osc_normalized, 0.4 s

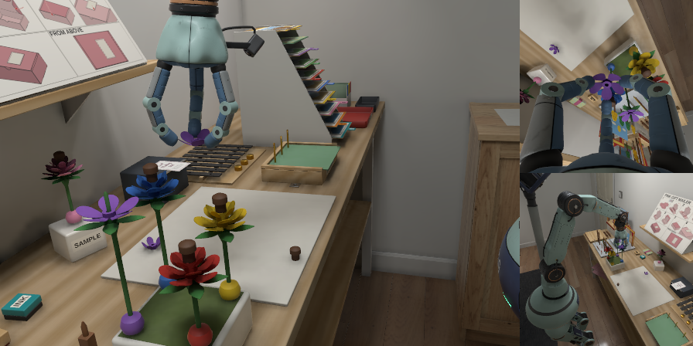R 487 145 1071, 11 8 -99, -36 93 4, 42, tips 0 -28 146, 25 15 147, -25 15 147. Base. Camera 191 677 1236, 34 -87 -36, -94 -33 -7

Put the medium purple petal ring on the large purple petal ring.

[0.124, 0.520, 0.148, -0.003, -0.009, 0.068, 0.45, 0.000, 0.000, 0.000, 0.000, 0.000, 0.000, 0.000, 0.000, 0.000, 0.000, 0.000, 0.000]
